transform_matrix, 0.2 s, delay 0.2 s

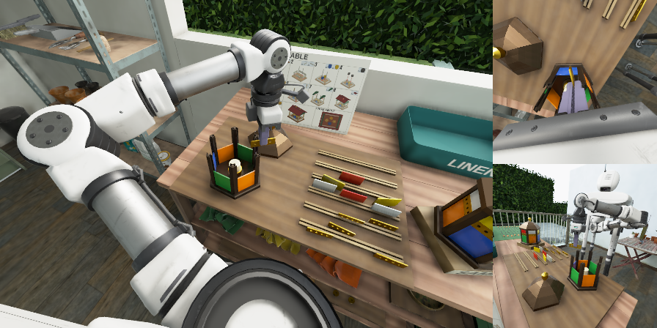R 661 43 210, 0 -1 -100, -92 -39 1, 2. Base. Camera 247 14 576, 65 12 -75, 18 -98 0
matrix: 0.386 -0.923 -0.004 0.661 -0.923 -0.386 -0.011 0.043 0.008 0.008 -1.000 0.210; gripper: 0.002
base: 0.000 0.000 0.000

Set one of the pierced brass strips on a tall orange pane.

matrix: 0.566 -0.824 -0.001 0.701 -0.824 -0.566 0.000 0.133 -0.001 0.001 -1.000 0.211; gripper: 0.000
